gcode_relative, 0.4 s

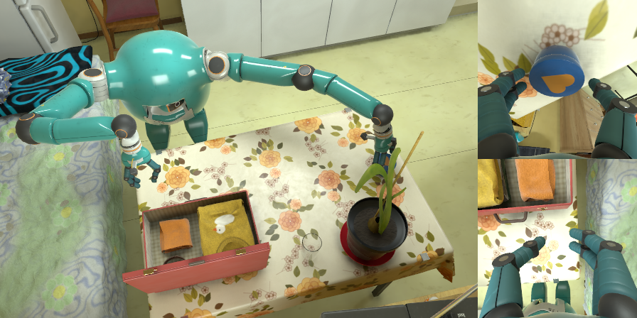R 498 -85 179, 22 1 -98, 0 -100 -1, 37, tips 0 -28 146, 12 26 147, -12 26 147. L 520 779 41, 23 23 -95, -71 70 0, 99, tips 0 59 146, 12 -57 147, -12 -57 147. Base. Camera 1206 162 1290, -55 6 -84, 18 98 -5

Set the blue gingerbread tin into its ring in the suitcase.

T1 G91 G1 X0.0 Y0.0 Z0.0 A0.0 B0.0 C0.0 S37.2
T2 G91 G1 X0.1 Y-0.1 Z-1.5 A0.0 B0.0 C0.0 S82.0
T2 M100 (thumb) 0.0 -4.8 0.0
T2 M100 (index) 0.0 9.2 -0.1
T2 M100 (middle) 0.0 9.2 -0.1
